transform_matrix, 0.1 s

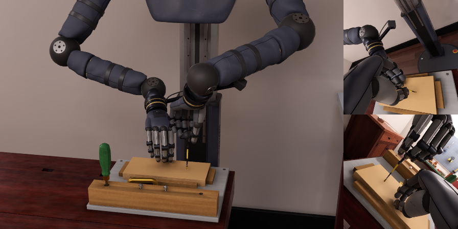R 432 -1 37, 36 14 -92, 87 32 39, 1, tips 15 39 123, 21 55 125, 4 55 125, -12 56 122, -27 58 110. L 463 72 121, -5 -3 -100, 89 45 -6, 16, tips 15 -32 125, 21 -64 125, 4 -62 125, -12 -63 122, -28 -65 109. Base. Camera 1688 273 652, -91 -19 -36, -20 98 -1
right matrix: -0.346 0.866 0.360 0.432 0.938 0.318 0.138 -0.001 0.004 0.386 -0.923 0.037; gripper: 0.001; thumb: 0.015 0.039 0.123; index: 0.021 0.055 0.125; middle: 0.004 0.055 0.125; ring: -0.012 0.056 0.122; little: -0.027 0.058 0.110
left matrix: -0.455 0.889 -0.054 0.463 0.891 0.453 -0.035 0.072 -0.006 -0.064 -0.998 0.121; gripper: 0.016; thumb: 0.015 -0.032 0.125; index: 0.021 -0.064 0.125; middle: 0.004 -0.062 0.125; ring: -0.012 -0.063 0.122; little: -0.028 -0.065 0.109
base: 0.000 0.000 0.000

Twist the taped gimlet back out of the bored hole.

right matrix: -0.346 0.869 0.353 0.430 0.938 0.320 0.131 -0.003 0.001 0.377 -0.926 0.029; gripper: 0.018; thumb: 0.014 0.022 0.127; middle: 0.004 0.054 0.125; little: -0.028 0.058 0.110
left matrix: -0.467 0.883 -0.054 0.464 0.884 0.465 -0.035 0.072 -0.006 -0.065 -0.998 0.118; gripper: 0.008; thumb: 0.015 -0.037 0.125; index: 0.021 -0.059 0.125; middle: 0.004 -0.058 0.125; ring: -0.012 -0.058 0.122; little: -0.028 -0.060 0.109
